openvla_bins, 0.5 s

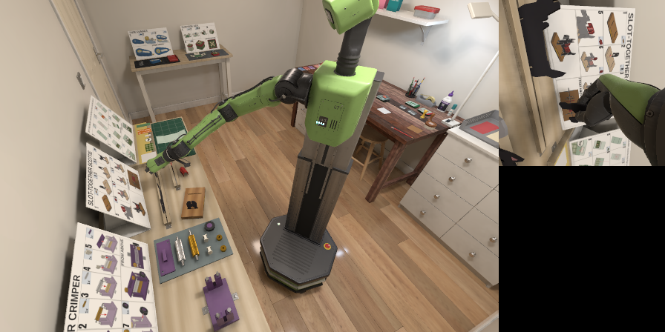R -485 16 1170, -55 17 81, -67 48 -56, 0, tips 15 40 124, 23 53 125, 6 52 125, -10 42 56. Base. Camera 940, 0 -73 -69

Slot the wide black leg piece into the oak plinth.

159 143 110 140 83 78 1 128 128 128 128 128 128 128 128 128 128 128 128 128 128 128
